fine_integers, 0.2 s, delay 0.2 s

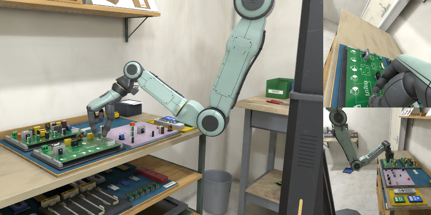R 580 161 82, 4 3 -100, 73 68 5, 1, tips 20 41 148, 22 68 150, 8 54 75, -14 51 68. Base. Camera -158 1022 418, 47 -86 -21, -87 -49 1
57960,16060,8239,12415,28543,712,122,1983,4060,14842,2187,6786,15041,823,5397,7541,-1358,5148,6777,0,0,0

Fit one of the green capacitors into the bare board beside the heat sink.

58020,24762,8201,4430,31057,919,0,2077,5039,14553,2377,5755,14709,822,5394,7524,-1353,5064,6824,0,0,-2
